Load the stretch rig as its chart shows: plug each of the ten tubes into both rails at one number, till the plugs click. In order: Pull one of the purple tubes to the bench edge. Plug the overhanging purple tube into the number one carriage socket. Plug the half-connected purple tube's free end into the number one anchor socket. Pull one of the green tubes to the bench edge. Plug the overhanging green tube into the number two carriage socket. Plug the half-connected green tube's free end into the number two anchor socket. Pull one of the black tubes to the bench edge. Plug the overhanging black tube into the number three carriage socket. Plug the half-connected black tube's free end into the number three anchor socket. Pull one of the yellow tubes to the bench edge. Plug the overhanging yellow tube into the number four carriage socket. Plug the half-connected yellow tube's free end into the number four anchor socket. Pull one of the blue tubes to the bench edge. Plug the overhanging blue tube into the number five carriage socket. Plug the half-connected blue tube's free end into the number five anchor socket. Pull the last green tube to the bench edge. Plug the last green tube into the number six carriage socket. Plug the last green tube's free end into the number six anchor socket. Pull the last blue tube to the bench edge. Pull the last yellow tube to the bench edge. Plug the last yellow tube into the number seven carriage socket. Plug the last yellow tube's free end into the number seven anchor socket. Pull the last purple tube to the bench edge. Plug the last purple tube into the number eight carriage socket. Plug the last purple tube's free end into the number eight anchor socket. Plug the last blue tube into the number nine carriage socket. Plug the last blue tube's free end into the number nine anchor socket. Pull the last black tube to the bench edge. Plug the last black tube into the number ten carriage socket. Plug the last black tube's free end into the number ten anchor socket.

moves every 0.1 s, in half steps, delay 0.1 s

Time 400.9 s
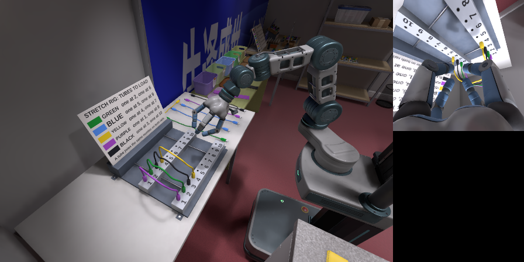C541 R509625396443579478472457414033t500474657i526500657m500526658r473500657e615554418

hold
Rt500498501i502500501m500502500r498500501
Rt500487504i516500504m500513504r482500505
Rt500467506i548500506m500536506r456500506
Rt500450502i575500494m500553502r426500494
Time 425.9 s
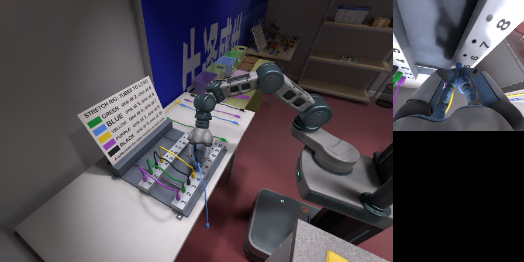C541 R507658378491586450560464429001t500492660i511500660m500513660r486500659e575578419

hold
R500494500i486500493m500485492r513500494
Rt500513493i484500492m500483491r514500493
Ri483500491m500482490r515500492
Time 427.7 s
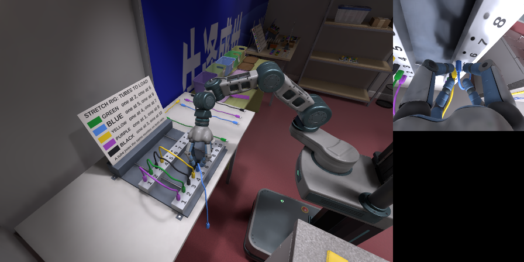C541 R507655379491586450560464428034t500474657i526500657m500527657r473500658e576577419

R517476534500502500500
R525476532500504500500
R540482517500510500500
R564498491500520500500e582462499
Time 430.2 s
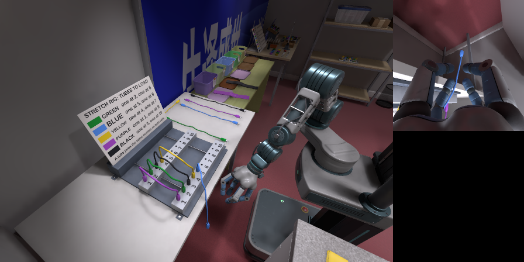C541 R539684350447582479471459413034t500474657i526500657m500527657r473500658e604571384

R473554458502544502500e470558409
R471554458500544504500e477564414
R473554460500542508500
R475548462500538508500
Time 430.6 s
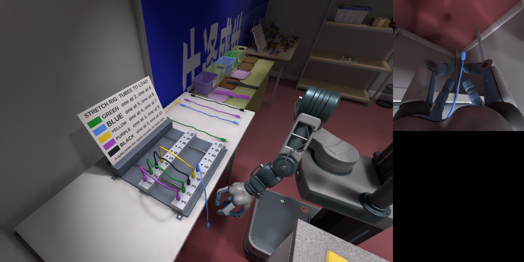C541 R534694343443582494450459424034t500474657i526500657m500527657r473500658e599580370

R482538472500530506500
R488524482500520506500
R496510492
hold
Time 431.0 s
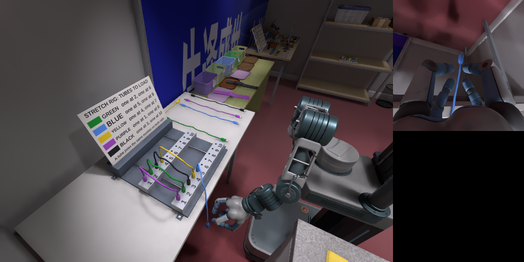C541 R530702337439579507436457436034t500474657i526500657m500527657r473500658e597592358

hold
R500502500498500500500
hold
R496504500500500500500
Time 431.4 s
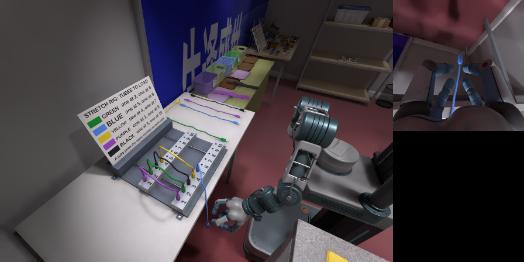C541 R529702337439579507436456437034t500474657i526500657m500527657r473500658e597592358

R492508500
R484518498
R478526496
R476532498
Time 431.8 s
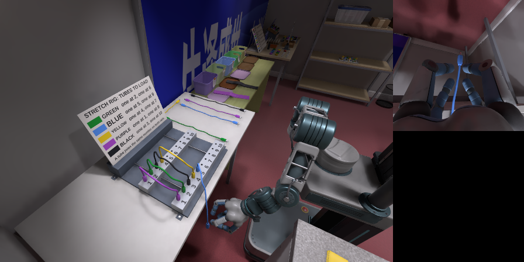C541 R527705337439579508436456437034t500474657i526500657m500527657r473500658e594596357

R476530500
R478528502
R480526502
R484520502
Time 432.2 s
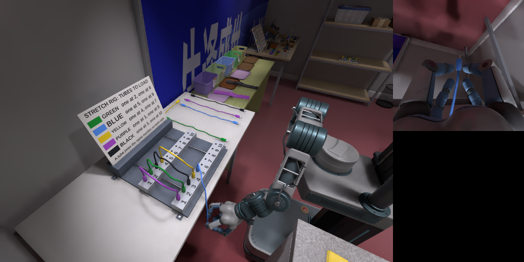C541 R523710337439579508436456437034t500474657i526500657m500527657r473500658e591600356

hold
hold
hold
R500500500
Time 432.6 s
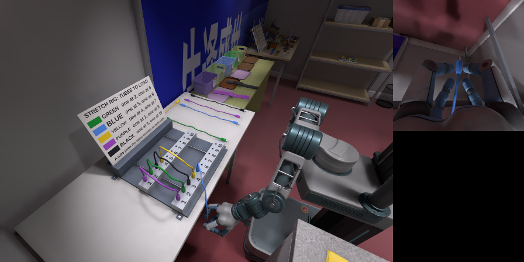C541 R521713337439579508436456437034t500474657i526500657m500527657r473500658e589603356

Rt500505500i495500500m500495500r505500500
hold
Rt500505500i495500500m500495500r505500500
Rt500505500i495500500m500495500r505500500
Rt500505500i495500500m500495500r505500500
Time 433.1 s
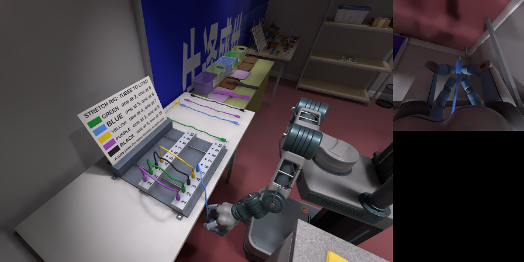C541 R521713337439579508436456437025t500479658i522500657m500522657r478500658e589603356

Rt500505500i495500500m500495500r505500500
Rt500505500i495500500m500495500r505500500
Rt500505500i495500500m500495500r506500500
Rt500505500i495500500m500495500r506500500
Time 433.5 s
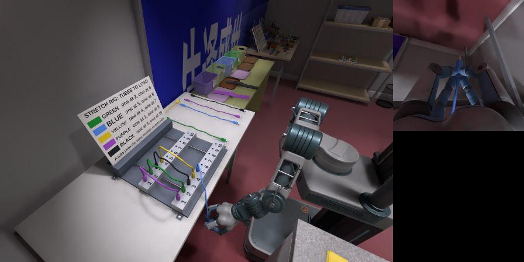C541 R521713337439579508436456437013t500485658i516500658m500517657r483500658e589603356

Rt500505500i495500500m500495500r506500500
Rt500506500i495500500m500494499r507500499
Rt500506500i494500500m500492499r503500499
Rt500507499i493500499m500491498r503500498
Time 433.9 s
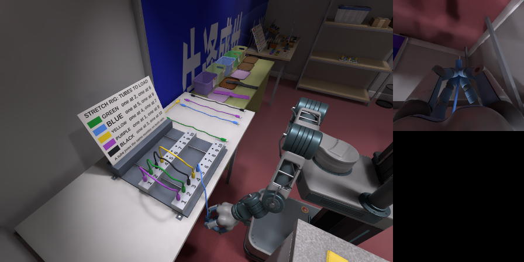C541 R521713337439579508436456437006t500490659i512500659m500515659r486500660e589603356

Rt500508499i492500499m500495498
Rt500508498i490500498
Rt500509495i488500494m500487494r512500495
Rt500517489i476500485m500474486r524500487
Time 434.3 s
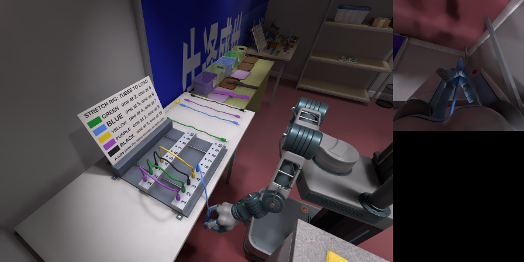C541 R521713337439579508436456437004t500492661i511500661m500514660r485500660e589603356

Rt500524484i466500476m500465478r534500479
Rt500526483i464500474m500463475r536500476
Ri465500475
R504496500
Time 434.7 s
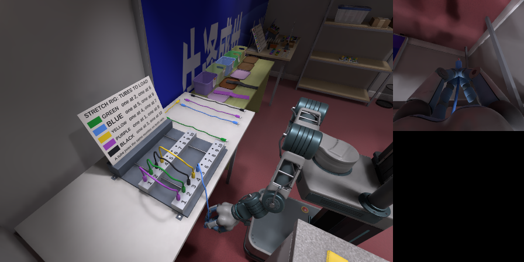C541 R521713337439579508436456437002t500492660i510500660m500512660r487500659e589603356

R512488500
R522476500
R538458497
R550440501
